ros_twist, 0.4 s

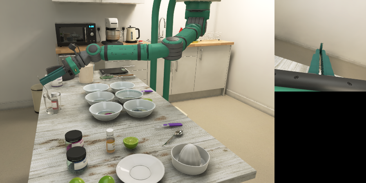R 265 -945 168, 6 -90 -43, -98 -13 12, 7. Camera 1318 -860 468, -88 32 -34, 34 94 1

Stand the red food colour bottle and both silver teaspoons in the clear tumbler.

twist: {linear: {x: -0.001, y: 0.002, z: -0.102}, angular: {x: 0.00, y: 0.00, z: 0.00}}
gripper: {position: 0.000}
